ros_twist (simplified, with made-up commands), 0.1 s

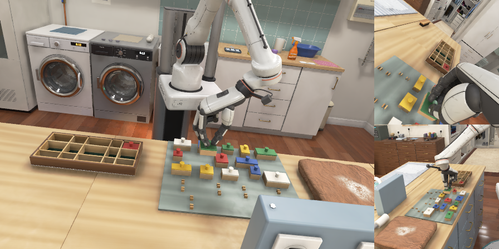R 559 -31 117, 1 1 -100, -25 -97 -1, 4, tips 22 54 176, 34 78 178, 9 81 178, -14 61 80, -31 60 72. Base. Camera 1259 -342 579, -84 26 -48, 23 96 12

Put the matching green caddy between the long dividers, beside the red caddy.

twist: {linear: {x: -0.042, y: -0.241, z: 0.000}, angular: {x: 0.01, y: -0.01, z: -0.02}}
gripper: {position: 0.000}
thumb: {thumb_x: 0.000, thumb_y: 0.000, thumb_z: 0.000}
index: {index_x: 0.000, index_y: 0.000, index_z: 0.000}
middle: {middle_x: 0.000, middle_y: 0.000, middle_z: 0.000}
ring: {ring_x: 0.000, ring_y: 0.000, ring_z: 0.000}
little: {little_x: 0.000, little_y: 0.000, little_z: 0.000}
cmd_vel: {linear: {x: 0.000, y: 0.000}, angular: {z: 0.00}}
